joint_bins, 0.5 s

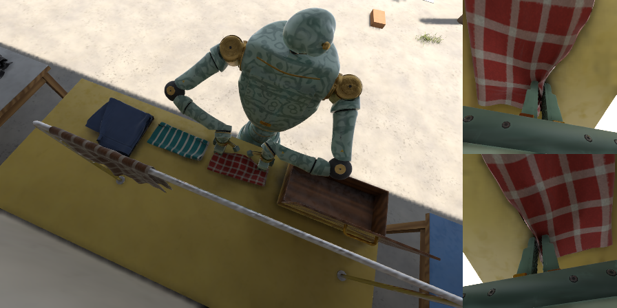R joints 59 45 -93 122 77 -95 19, 334 -165 15, 7 1 -100, 100 1 7, 9. L joints 71 24 -106 115 81 -94 37, 327 66 15, 8 1 -100, -100 -1 -8, 8. Torso joints 354. Base. Camera 771 2 1073, -39 -10 -92, -38 92 6

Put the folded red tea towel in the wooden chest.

128 128 128 127 128 128 127 10 128 128 128 127 129 128 127 17 128 128 128 128
